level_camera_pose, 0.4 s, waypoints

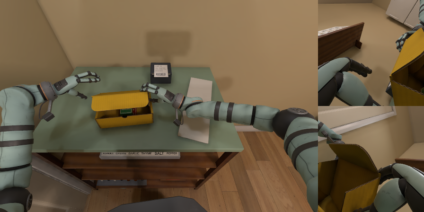R -45 412 415, -82 41 40, -45 -89 1, 56, tips 13 5 105, 18 74 105, 3 74 105. L -259 367 405, 48 71 52, -63 69 -36, 81, tips 13 11 103, 18 -85 105, 3 -89 105. Base. Camera 542, 1 76 65, 100 -1 0
R489603354418541540455411501056t500500500i500500500m500500500 L435592351548571552437569464081t500500500i500500500m500500500 B500500500

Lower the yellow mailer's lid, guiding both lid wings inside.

R489603354418541540455411501055t501500500i500499500 L440594358515594531425531442081t501501500i500496498m500501500 B500499500
